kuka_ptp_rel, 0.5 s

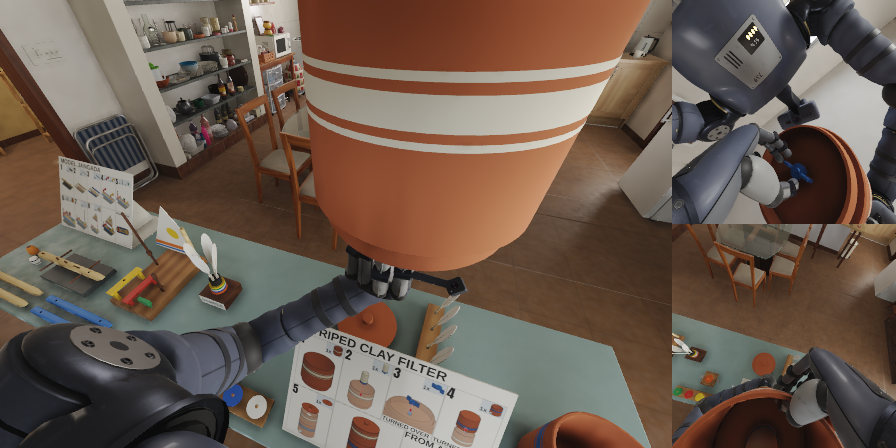R joints 131 0 -78 59 115 -103 76, 434 107 747, -41 26 -88, 91 1 -42, 3, tips 13 37 122, 22 52 126, 5 58 126, -12 57 123, -27 49 109. L joints 26 17 -36 108 5 88 -48, 337 93 622, 2 5 100, 99 16 -3, 31, tips 15 -24 125, 23 -70 126, 7 -70 125, -10 -41 66, -21 -39 60. Torso joints 921. Base. Head 31 41. Camera 125 44 800, 64 39 -66, 52 -86 0

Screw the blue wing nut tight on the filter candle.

R: PTP_REL {A1 -0.02, A2 -0.11, A3 -0.03, A4 -0.23, A5 -0.03, A6 -0.03, A7 -0.13}
R: GRIP(0.0)
L: PTP_REL {A1 8.43, A2 -6.92, A3 -15.94, A4 -4.64, A5 24.92, A6 14.91, A7 34.50}
